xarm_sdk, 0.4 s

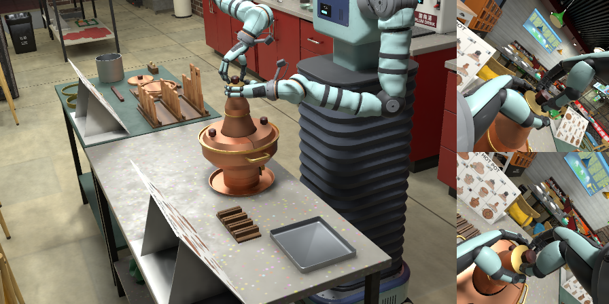R 431 2 1125, 0 1 -100, 100 -6 0, 31, tips 12 18 104, 18 62 105, 3 60 105. L 430 1 1103, 25 -97 -4, -96 -25 9, 52, tips 13 -7 105, 18 -71 105, 4 -72 106. Base. Camera 1073 1561 1687, -32 -84 -44, -92 39 -7
right.set_servo_cartesian([430.5, 1.5, 1125.5, -180.0, -0.3, 86.4])
right.set_gripper_position(322)
right.move_thumb(12.1, 17.8, 104.1)
right.move_index(17.9, 61.9, 105.2)
right.move_middle(2.9, 59.9, 104.7)
left.set_servo_cartesian([429.9, 0.9, 1103.4, 112.5, -84.5, -7.8])
left.set_gripper_position(545)
left.move_thumb(12.9, -7.3, 104.8)
left.move_index(18.3, -71.4, 105.4)
left.move_middle(3.8, -71.8, 105.8)
base.move(0.0, 0.0, 0.0)

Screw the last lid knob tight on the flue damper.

right.set_servo_cartesian([431.0, 1.0, 1125.6, -179.8, 0.1, 109.3])
right.set_gripper_position(356)
right.move_thumb(12.2, 16.7, 104.1)
right.move_index(17.9, 62.5, 105.1)
right.move_middle(3.4, 61.9, 105.0)
left.set_servo_cartesian([429.7, 1.3, 1103.6, 112.3, -84.5, -7.6])
left.set_gripper_position(390)
left.move_thumb(14.1, -27.4, 102.7)
left.move_index(17.9, -56.3, 103.4)
left.move_middle(4.3, -64.8, 105.0)
